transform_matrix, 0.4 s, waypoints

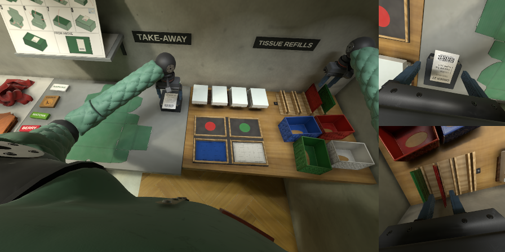R 970 -461 184, -1 2 -100, -20 98 2, 36. L 683 305 143, 0 0 -100, -21 98 0, 100. Base. Camera 133 21 824, 50 16 -85, 30 -95 0
right matrix: -0.980 -0.198 -0.005 0.970 -0.198 0.980 0.018 -0.461 0.002 0.018 -1.000 0.184; gripper: 0.036
left matrix: -0.978 -0.208 -0.004 0.683 -0.208 0.978 0.002 0.305 0.004 0.002 -1.000 0.143; gripper: 0.100
base: 0.000 0.000 0.000

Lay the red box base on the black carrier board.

right matrix: -0.976 -0.219 -0.001 0.976 -0.219 0.976 0.004 -0.465 0.000 0.004 -1.000 0.150
left matrix: -0.979 -0.203 0.003 0.683 -0.203 0.979 0.000 0.305 -0.002 -0.001 -1.000 0.143
